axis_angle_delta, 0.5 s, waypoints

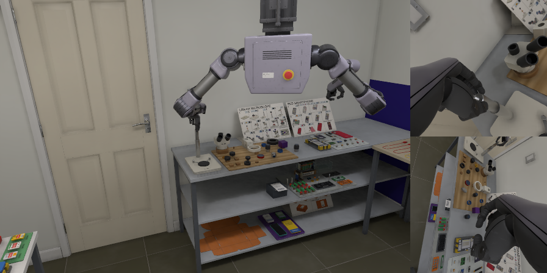R 458 -353 1213, 34 -25 -91, 11 97 -23, 4, tips 15 33 108, 22 60 109, 5 44 74, -11 40 66, -27 38 59. L 421 525 1009, 0 0 -100, -99 -12 0, 16, tips 15 -30 124, 22 -59 125, 5 -63 125, -12 -43 56, -28 -40 51. Base. Camera -1480 -14 1639, 92 23 -33, 23 -97 -5

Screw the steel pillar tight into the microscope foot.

right position: -0.1 0.1 -0.1; rotation: 0.69 0.53 0.48 0.3; gripper: 0.5; thumb: 0.0 -0.1 0.0; index: 0.0 0.0 0.0; middle: 0.0 0.0 -0.1; ring: 0.0 0.0 0.0; little: 0.0 0.0 -0.1
left position: -0.3 0.3 0.0; rotation: 0.00 0.01 -1.00 40.2; gripper: 0.0; thumb: 0.0 -2.0 -0.7; index: -0.1 1.0 -0.3; middle: 0.0 1.1 -0.5; ring: 0.0 0.0 0.0; little: 0.0 0.0 0.0
base: 0.0 0.0 0.0
